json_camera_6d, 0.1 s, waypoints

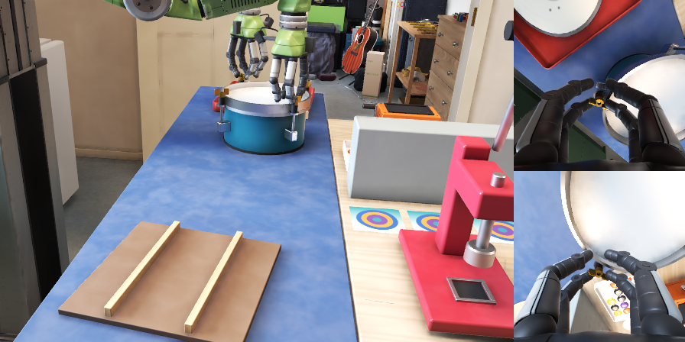R 71 -172 1187, -4 92 39, 44 -34 83, 15, tips 18 -16 147, 18 15 147, -18 16 147, -18 -17 147. L -27 -262 1383, -4 91 40, 72 31 -63, 16, tips 18 16 147, 18 -16 146, -18 -17 147, -18 17 147. Base. Camera 459, 4 -92 -40
{"right": {"position": [0.071, -0.172, 1.187], "rotation": [-0.897, -0.207, 0.390, 0.440, -0.337, 0.833], "gripper": 0.015, "thumb": [0.018, -0.016, 0.147], "index": [0.018, 0.015, 0.147], "middle": [-0.018, 0.016, 0.147], "ring": [-0.018, -0.017, 0.147]}, "left": {"position": [-0.027, -0.262, 1.383], "rotation": [0.697, -0.263, 0.668, 0.716, 0.308, -0.626], "gripper": 0.016, "thumb": [0.018, 0.016, 0.147], "index": [0.018, -0.016, 0.146], "middle": [-0.018, -0.017, 0.147], "ring": [-0.018, 0.017, 0.147]}, "base": [0.000, 0.000, 0.000]}

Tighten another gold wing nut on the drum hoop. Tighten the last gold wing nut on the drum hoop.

{"right": {"position": [0.071, -0.172, 1.188], "rotation": [-0.862, -0.233, 0.450, 0.505, -0.319, 0.802], "gripper": 0.016, "thumb": [0.018, -0.016, 0.147], "index": [0.018, 0.016, 0.146], "middle": [-0.018, 0.011, 0.145], "ring": [-0.018, -0.009, 0.144]}, "left": {"position": [-0.028, -0.262, 1.382], "rotation": [0.745, -0.240, 0.622, 0.666, 0.326, -0.671], "gripper": 0.015, "thumb": [0.018, 0.016, 0.147], "index": [0.018, -0.015, 0.146], "middle": [-0.018, -0.011, 0.146], "ring": [-0.018, 0.010, 0.145]}, "base": [0.000, 0.001, 0.000]}
